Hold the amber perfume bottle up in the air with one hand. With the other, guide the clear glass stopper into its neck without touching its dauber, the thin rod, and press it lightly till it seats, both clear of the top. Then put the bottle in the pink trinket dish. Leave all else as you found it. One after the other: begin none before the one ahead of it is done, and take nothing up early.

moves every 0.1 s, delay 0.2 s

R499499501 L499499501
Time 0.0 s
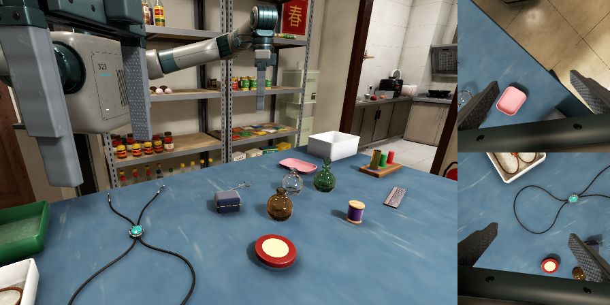C520 R472524311500600500512500599128e387452302 L532530453500600500512500599128e504475532

hold
R498499500
R497499500500499500500
R495499498
R493500497500498499500e496503499
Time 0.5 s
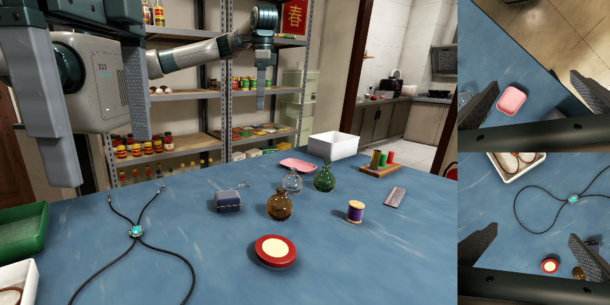C520 R472524311500600500512500599128e387452302 L532530453500600500512500599128e504475532

R491501496501497499500e493504498
R489502495501496499500e491506497
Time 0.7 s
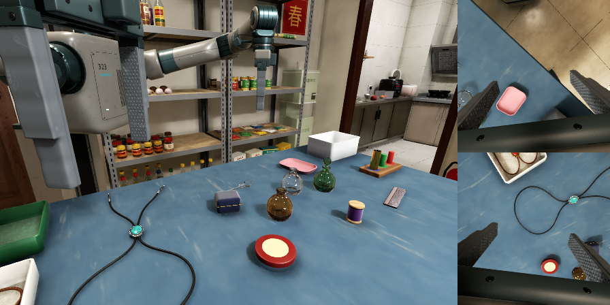C520 R472524310500600500511500599128e387453302 L532530453500600500512500599128e504475532

R488502494501495499500e490508496
R486504493502494500500e489510496
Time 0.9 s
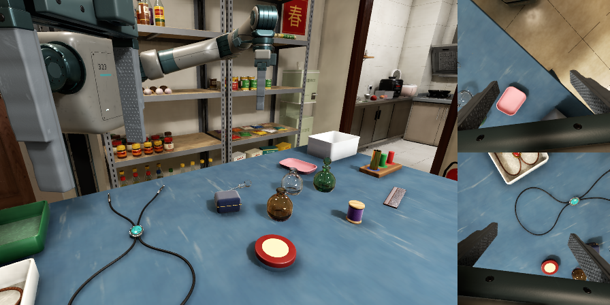C520 R470525309501600501509499600128e384454301 L532530453500600500512500599128e504475532

R485505492502493499500e488512496
R484506492502493499500e487514495
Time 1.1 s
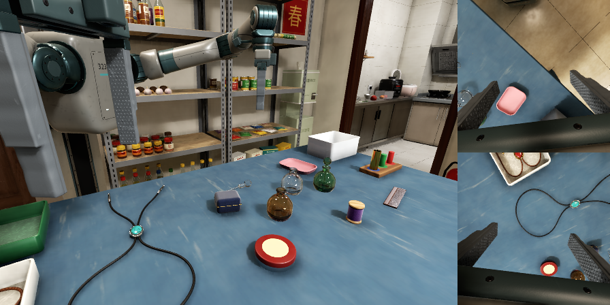C520 R469525308501600501507499600128e383454301 L532530453500600500512500599128e504475532

R484508493502492499500e486517494
R484509494502491499500e486518494
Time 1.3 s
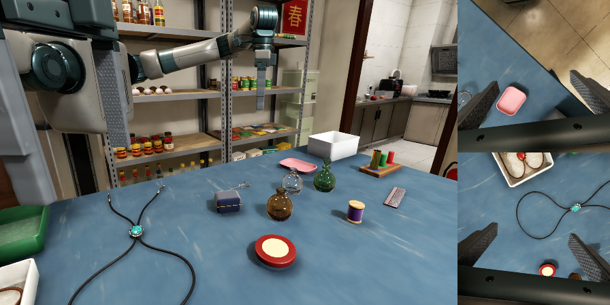C520 R467526307501600503503497600128e381456300 L532530453500600500512500599128e504475532

R484511495503489499500e487520494
R484513496504488499500e487521494
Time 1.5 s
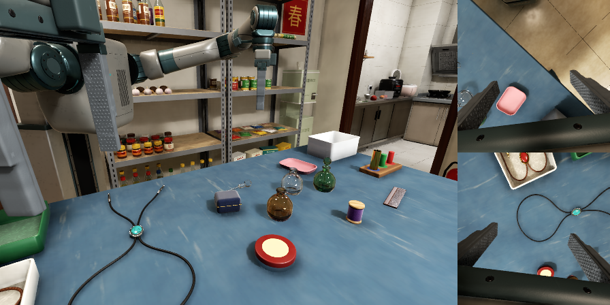C520 R464527306502600504499496600128e378459299 L532530453500600500512500599128e504475532

R485514498504487499500e488524493
R486516500504486498500e489526493
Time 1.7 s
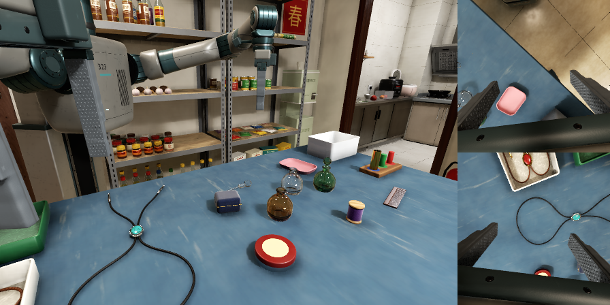C520 R462529305502600506493494600128e376462298 L532530453500600500512500599128e504475532

R488517502504484498500e490528493
R490518504504483498500e492530493
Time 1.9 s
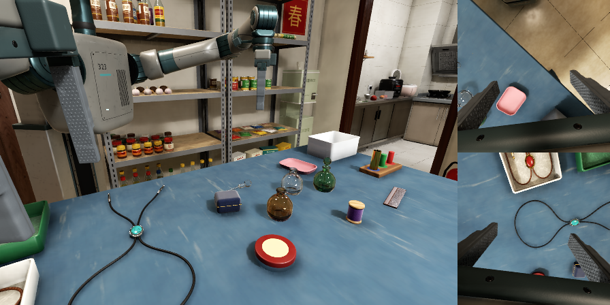C520 R460532304503600508486492599128e373466297 L532530453500600500512500599128e504475532

R492519506504482498500e496534492
R495519509504481497500e500536492
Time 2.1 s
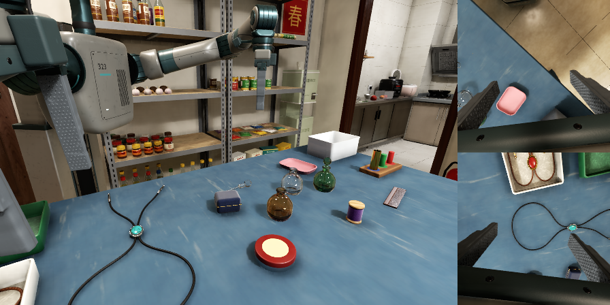C520 R458534304503599511478490597128e371470296 L532530453500600500512500599128e504475532

R498519512504479497500e503536492
R501519514504478496500e506535493
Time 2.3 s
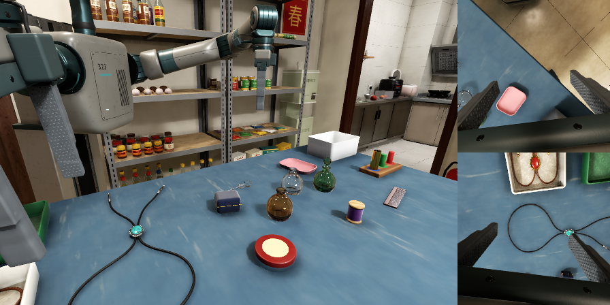C520 R457538305503599514469488594128e370474296 L532530453500600500512500599128e504475532

R503519516504477496500e510536493
R506518517504476496500e512533494
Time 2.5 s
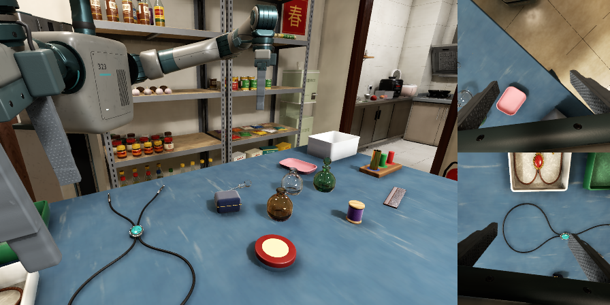C520 R457541306503599516458487590128e369479294 L532530453500600500512500599128e504475532

R508516519503475496500e516532494
R510514521502474496500e519531494
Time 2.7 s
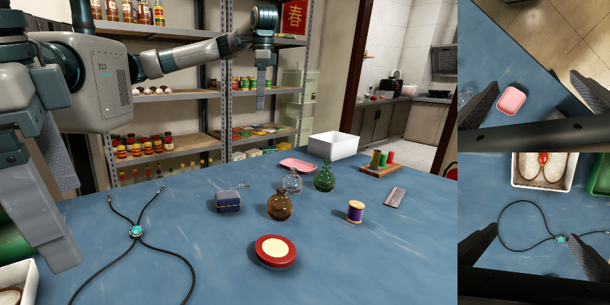C520 R458544309503598519447486584128e370484294 L532530453500600500512500599128e504475532

R513512522502474495500e521528495
R514510523501473495500e524526496
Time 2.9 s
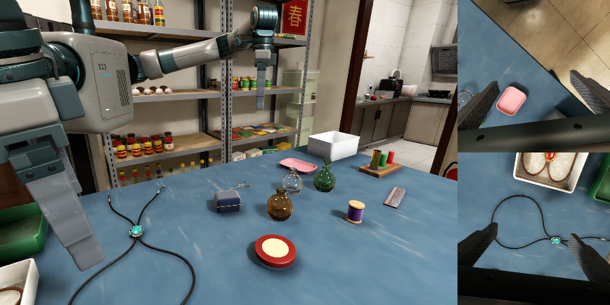C520 R459547311503598521436485576128e372488293 L532530453500600500512500599128e504475532

R515508523501473495500e526523497
R516506523500473495500e528521498
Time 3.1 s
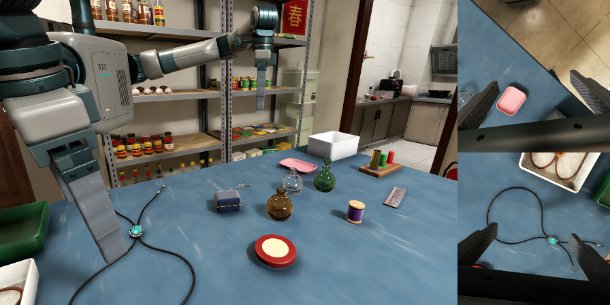C520 R461549314502597522426486566128e374493292 L532530453500600500512500599128e504475532

R517504522500473495500e529516498 Le500500498
R517501522499474495500e529513498
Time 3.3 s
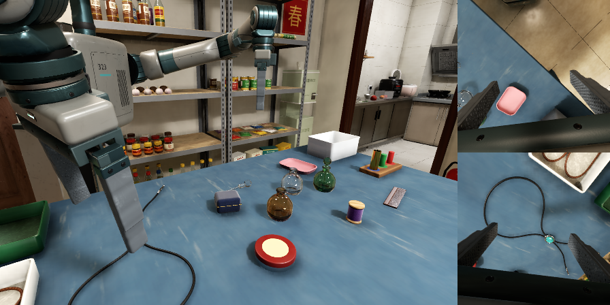C520 R463550318501597523417488554128e378496292 L532530453500600500512500599128e504475532

R517499522498474495500e531509499
R518497522497473495500e532506500 Le500500498
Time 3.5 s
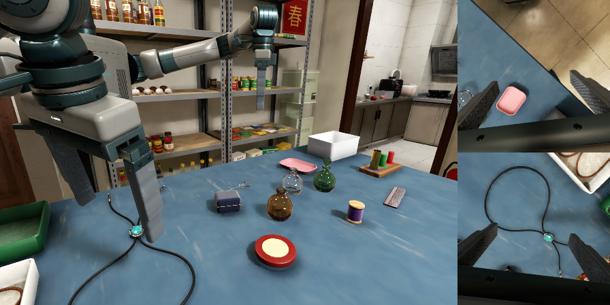C520 R466551321500597523410490543128e382499291 L532530453500600500512500599128e504474532

R516496519497474496500e531503500
R515495518497476497500e529501500
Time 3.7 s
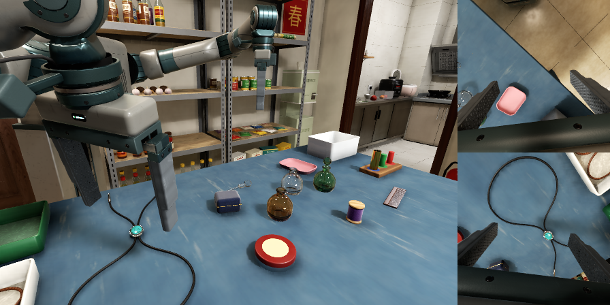C520 R469551325500598522404494526128e388501291 L532530453500600500512500599128e504474532

R514493516497477497500e528499501
R513492515496479497500e527496502
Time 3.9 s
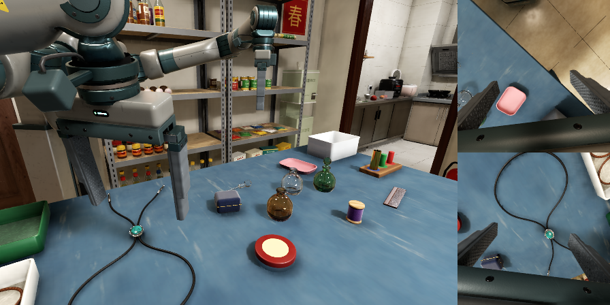C520 R471551327499598521401495516128e390501291 L532530453500600500512500599128e504474532

R512492513496480497500e524494502 Le500500498
R511491512495481497500e523493503
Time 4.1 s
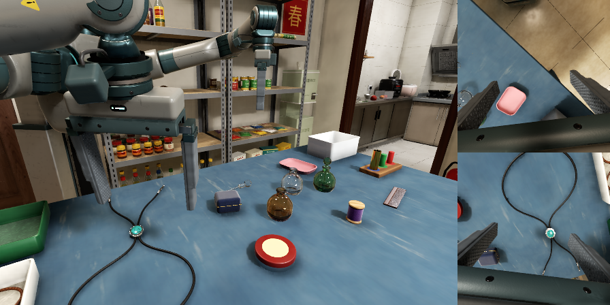C520 R474550330498598518400497501128e396501292 L532530453500600500512500599128e504474532

R510491510496482497500e521494504
R509491509496484498500e519492503 Le500499498
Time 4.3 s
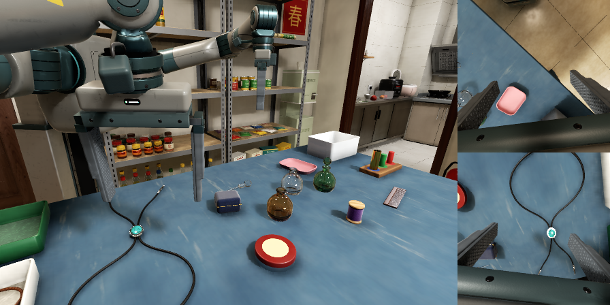C520 R475549332497599517400498493128e398500292 L532530453500600500512500599128e504474532

R508492508496486498500e517492503 Le501504498
R507492507496488499500e517493503
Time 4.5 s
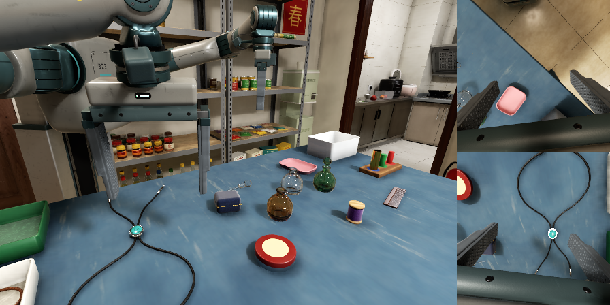C520 R477547333497599514401500484128e401499292 L532530453500600500512500599128e503474532

R505492506496489499500e515494503
R504493505497491499500e513494503
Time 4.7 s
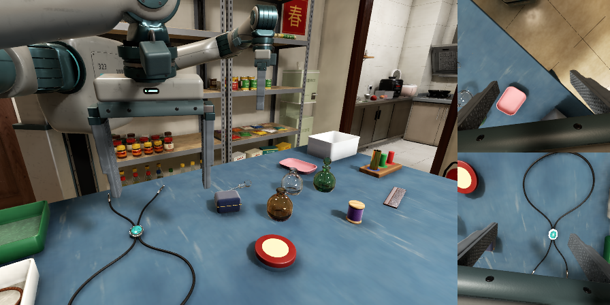C520 R478547334497599512403500476128e404498293 L532530453500600500512500599128e503474532

R503494504498493499500e509495502
R502495503498495499500e508495502
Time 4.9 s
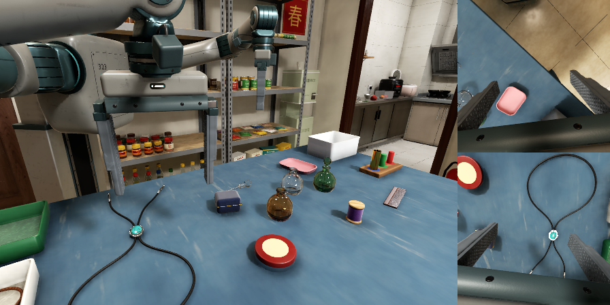C520 R479545335497599510404500471128e406497293 L532530453500600500512500599128e504474532

hold
R501498502499498500500
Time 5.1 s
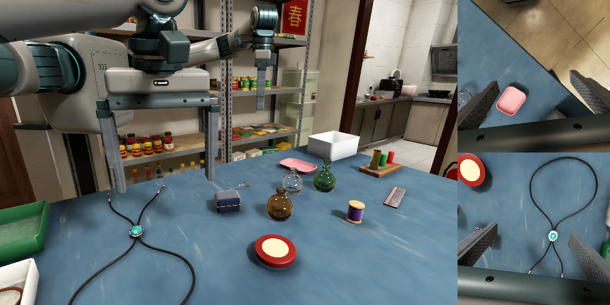C520 R480545335497600508406500467128e407496293 L532530453500600500512500599128e504474532

hold
hold
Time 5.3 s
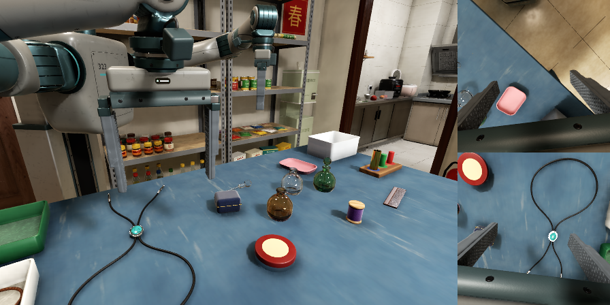C520 R480544335497600507406500465128e408495294 L532530453500600500512500599128e504474532

hold
hold
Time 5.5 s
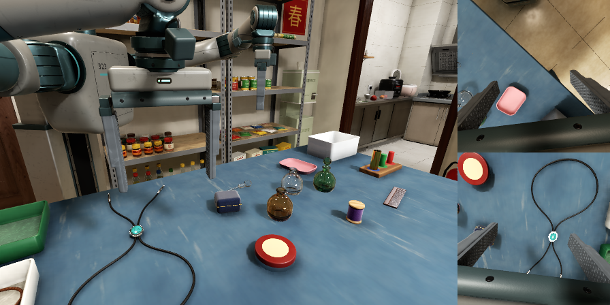C520 R480544336497600507406500465128e408495294 L532530453500600500512500599128e504474532

hold
hold
R498498502
R498497502
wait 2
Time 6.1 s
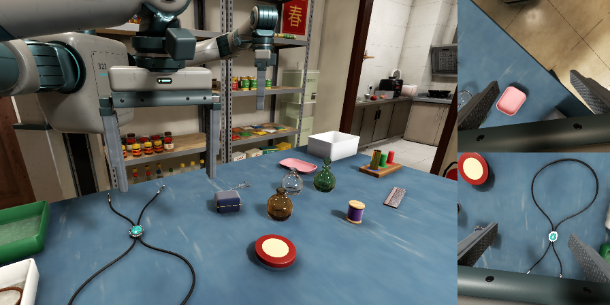C520 R480544336497600507406500465128e408495294 L532530453500600500512500599128e504474532

hold
R499499501500497500500 L499500496499498501487
